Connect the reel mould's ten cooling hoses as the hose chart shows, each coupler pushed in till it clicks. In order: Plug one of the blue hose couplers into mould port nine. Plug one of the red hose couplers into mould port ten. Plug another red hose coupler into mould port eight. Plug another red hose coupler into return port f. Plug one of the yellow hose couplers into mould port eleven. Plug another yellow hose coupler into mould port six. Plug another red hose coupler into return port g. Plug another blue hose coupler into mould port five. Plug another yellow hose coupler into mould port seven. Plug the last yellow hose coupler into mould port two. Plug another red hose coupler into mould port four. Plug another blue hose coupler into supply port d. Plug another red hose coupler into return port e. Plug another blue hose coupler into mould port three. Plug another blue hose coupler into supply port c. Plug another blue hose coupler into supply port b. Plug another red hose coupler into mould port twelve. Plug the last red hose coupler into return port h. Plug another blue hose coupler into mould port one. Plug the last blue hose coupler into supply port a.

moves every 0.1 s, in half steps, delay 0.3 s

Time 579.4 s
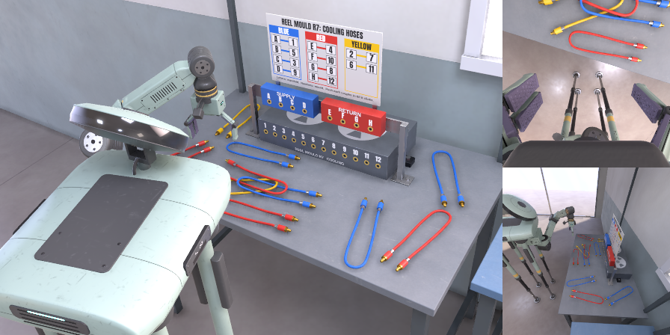C537 R448723593500600500595500468120e372706570

hold
R500494500
R500480500e500482500
R500466500e500464500
R500460500e498458501
R500468500e498464501
R500480500e498480501
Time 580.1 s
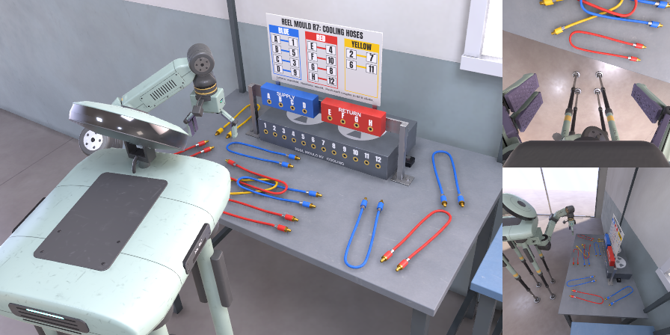C537 R448720593500600500595500468120e372704570

Re500494500
hold
hold
hold
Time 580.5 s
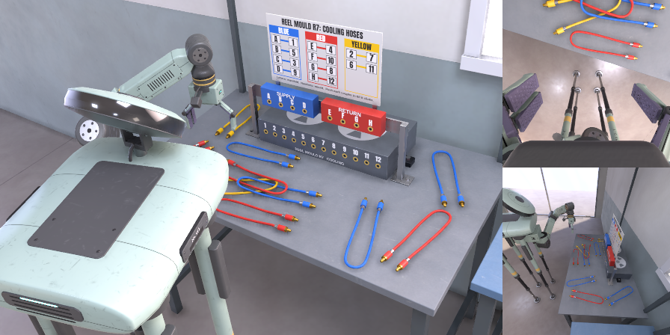C537 R448714593500600500595500468120e372697570

hold
R502502499499500498500
R505504497496498497500
R509506496493494495500
R514508493490490489500
R520510490487488486500
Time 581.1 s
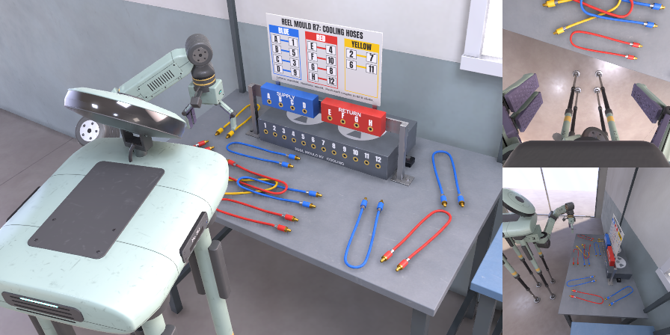C537 R448715593500600500595500468120e372697570

R524512486481486485500
R530512483477482480500
R535512481472478478500
R539508479467474478500
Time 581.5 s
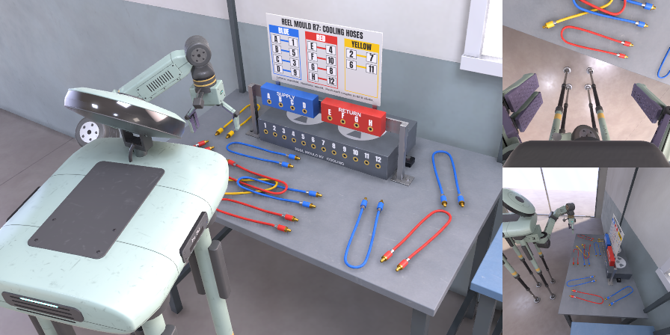C537 R451716591507599493596491474120e371699571

R544502477462472476500
R546494476455470475500
R546488476447466477500
R548478479440464478500
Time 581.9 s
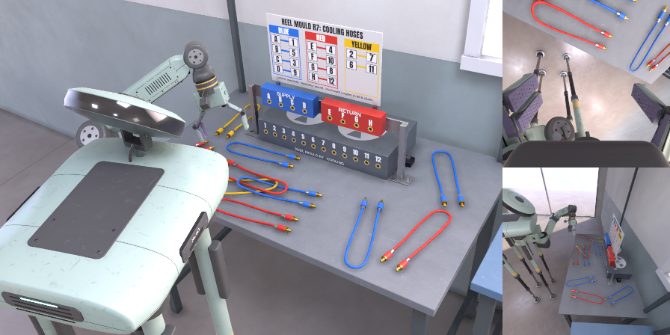C537 R458719587524594476596474494120e369704573

R549466483432462479500
R548454490422460482500
R543444502414460483500e488562512
R537436518406464485500e492570515
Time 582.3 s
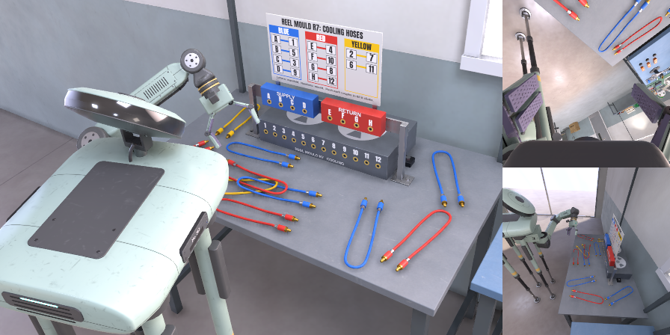C537 R468716582548574452588463530120e367712576

R533430535395466489500e493570512
R524430555388472494500e493568508
R515432577378476496500e494572505
R507440603369484496500e495580504
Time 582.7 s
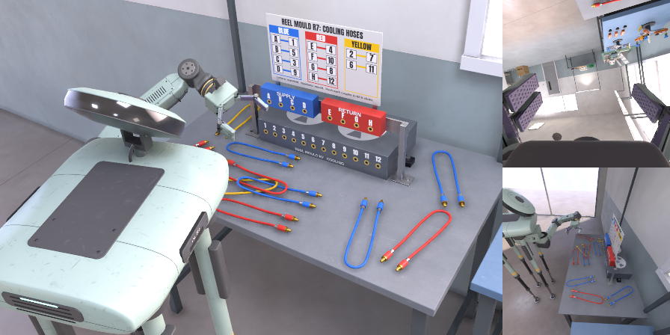C537 R478704582570531436570487571120e365724578

R500456629363490497500e499580503
R497482650356496496500e499578498
R497510659360496494500
R502530643386488495500
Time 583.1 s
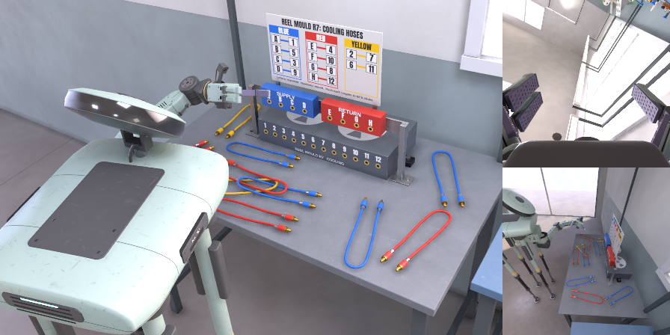C537 R482690598581475447557551564120e364738580

R509536616419476503500e492530488
R513538582451464514500e482504482
R513538558475456526500e480488481
R509546547484454536500e480480481
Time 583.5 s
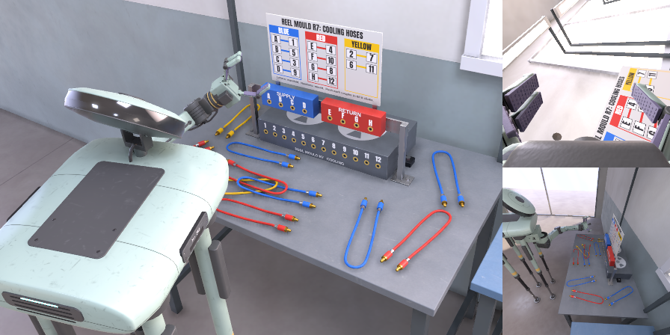C537 R482690630582443495557582496120e364753579

R502558537488456544500
R492568530487458546500e479472479
R481576529482462546500e479474479
R466580532470464543500e482470482
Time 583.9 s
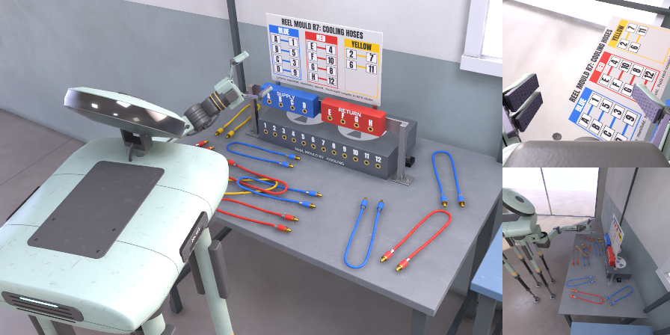C537 R485699644586460532545588489120e361751576

R445580542453464531500e486462485
R425574552436458515500e489458487
R407572556423450502500
R409568546416444487500
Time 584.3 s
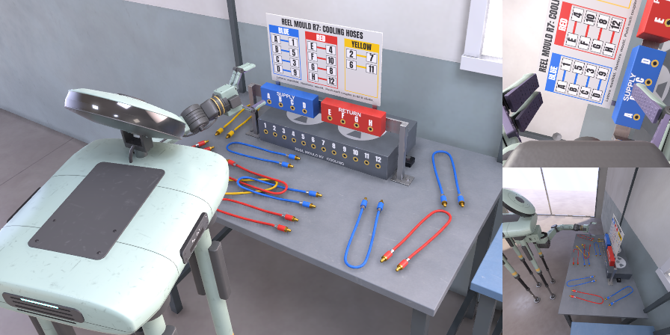C537 R481716651580495560517597484120e356745572

R423564533418440477500e514450511
R445558524423440475500e520448519
R466554516432442473500e529458528
R481550511440442473500e533468533
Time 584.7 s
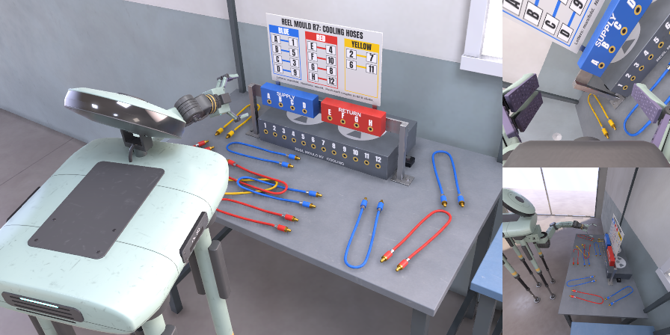C537 R463731662556535575528577443120e355738570

R488546508446442475500e539468535
R492538502452442479500e537468531
R492532497456442481500e539472530
R493526495460442482500e538474528
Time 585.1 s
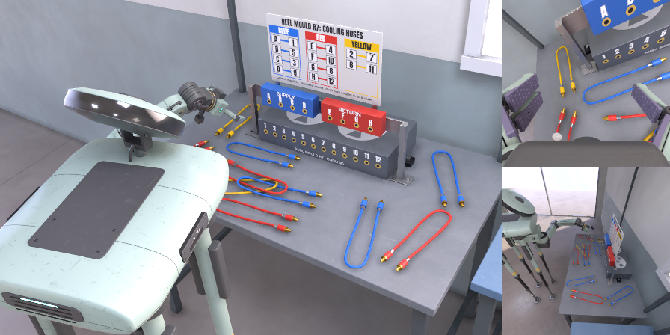C537 R454743666535564568568533434120e361729575

R494522492464442484500e536474525
R494516487468444489500e535474521
R495512485472446492500e536476520
R495508485475448494500e536476518
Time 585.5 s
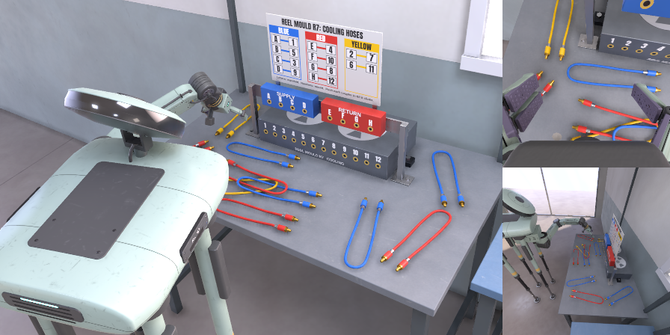C537 R452751665519582554593502464120e369723582

R497504484478450495500
R498500483480452496500
R497498484483456497500
R498496483487458500500
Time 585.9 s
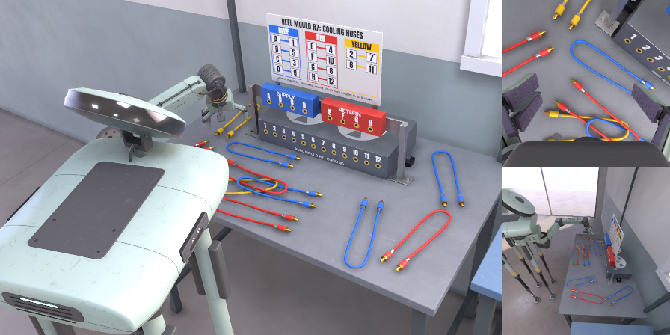C537 R451754662506591540599491506120e376718586

R499494485487462502500
R499494485489466501500
R500494487492470502500
R498494487492472502500e517484503
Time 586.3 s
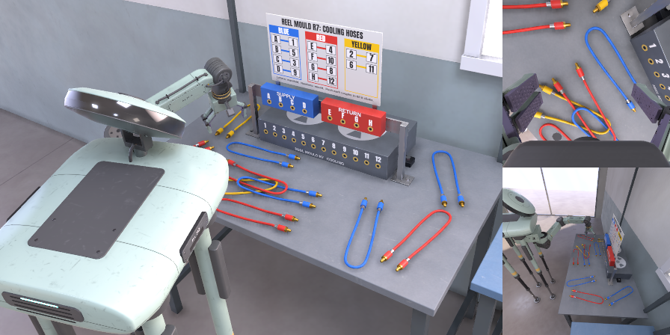C537 R450753659496596528591492540120e382715589

R499492489492476502500
R499494489495480503500
R501494493496484502500
R501496493498488501500
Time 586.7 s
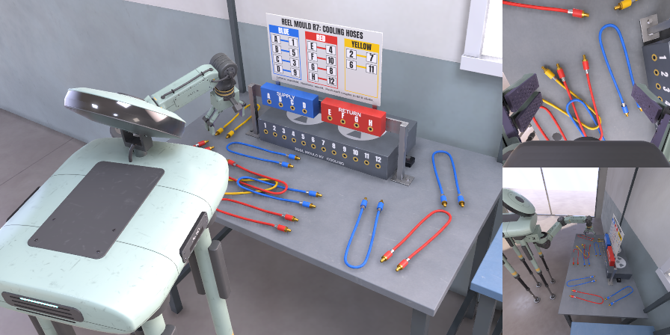C537 R450752656489597520579496561120e387712590

R500498496498492501500
hold
R500500500
hold
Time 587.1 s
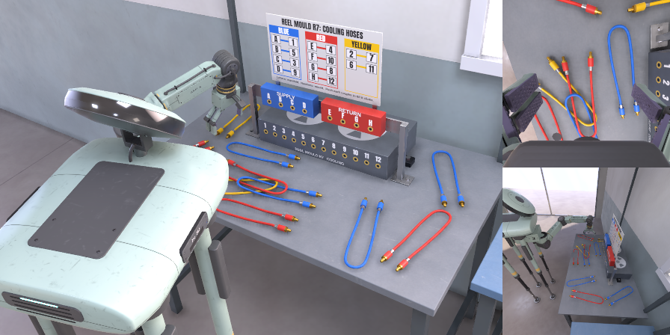C537 R450751654486598515570499571120e389711591

hold
R510504493500512500496
R523510484500528500489
R539516475500544500500
R551520469500558500484e495514503
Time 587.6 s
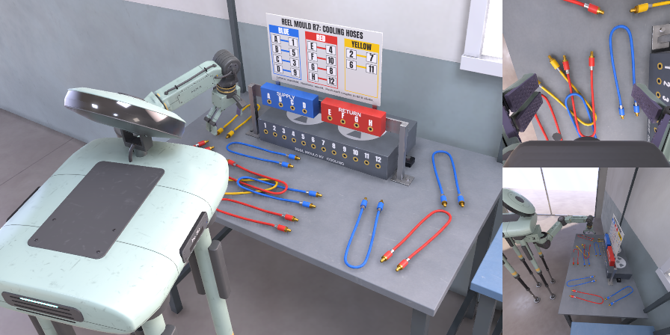C537 R450750654485598514569500572120e389711591

R556522464500566500500e495516504
R559524461500570500490e496522506
R559524461500570500500e502522508
R561526460499570498486e505526511
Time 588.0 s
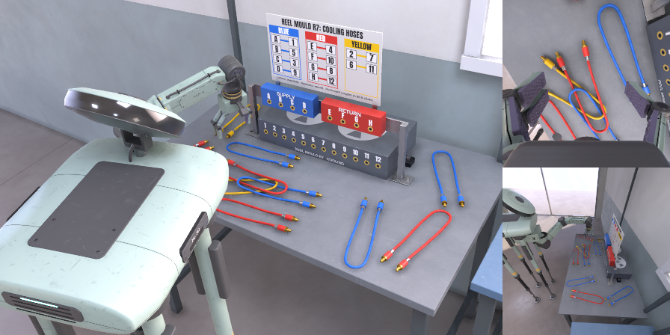C537 R458754649490598518588500548102e388713591

R559524461499568498500e505526511
R557524462500568500486
R557524462500570500500
R559524461497570499487
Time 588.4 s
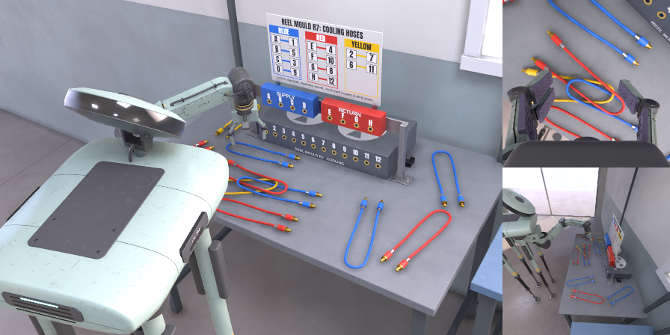C537 R471759640501598521600500496089e389718593

R559524461497568499500e523526516
R559524461500568500487e525524515
R559526461500570500500e530528517
R557524462500570500487e535526517
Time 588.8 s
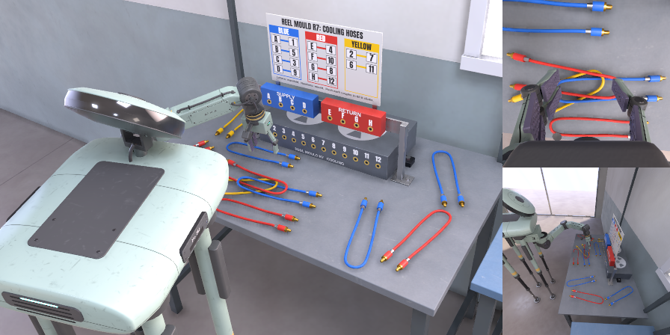C537 R483764631511598518584500447072e392725596

R558524459500570500500e535528517
R556524460499568498486e544528517
R558524459499570498500e543526515
R557524462500568500487e549524514
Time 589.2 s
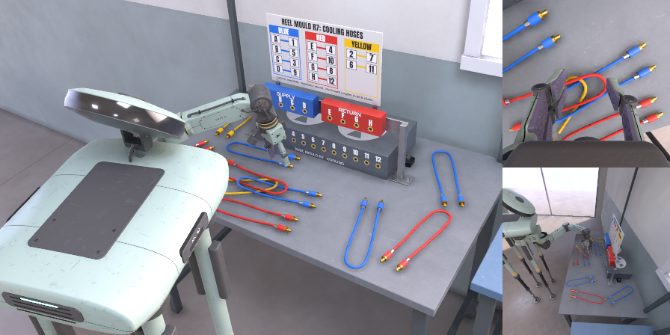C537 R496770622518598510546500411055e398730600

R555524462500566500500e555524513
R553524463500564500492e552522511
R542518471500550500500e541516507
R529512477500536500500e529508504
